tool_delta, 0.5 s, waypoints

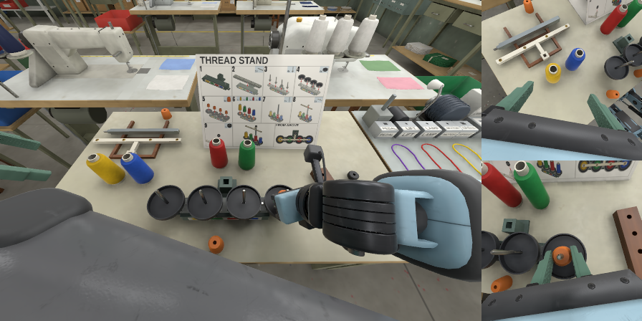R 107 367 165, -14 87 48, 96 0 27, 33. L -431 267 205, 35 87 36, 71 0 -70, 104. Base. Head 17 53. Camera 1221, 0 80 60, 100 0 0

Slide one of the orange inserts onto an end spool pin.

R496500506500500500519 L500500500500500500460 B500500500
